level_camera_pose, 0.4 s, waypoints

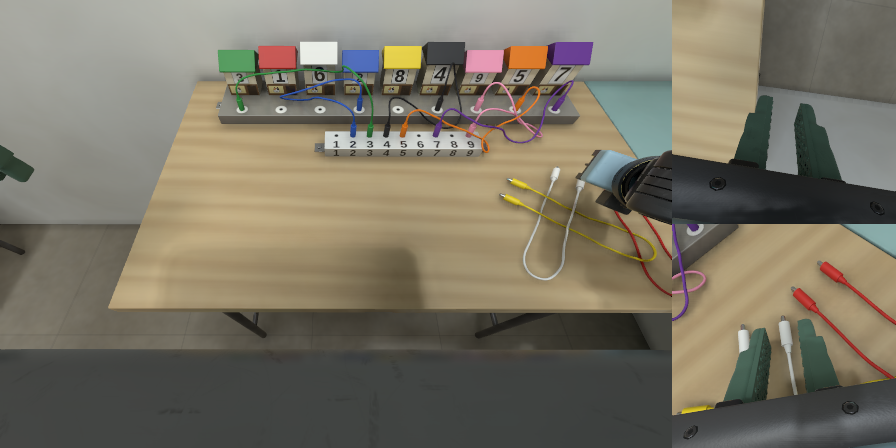R 458 376 311, 42 65 64, 84 -1 -54, 24. L -390 258 222, 0 100 8, -100 0 8, 20. Base. Head 0 60. Camera 441, 0 87 50, 100 0 0
R614594328542565564584499446024 L402564306500600508400500508020 B500500500 E500500

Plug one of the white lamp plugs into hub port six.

R616604332543565563584499445024 E499500
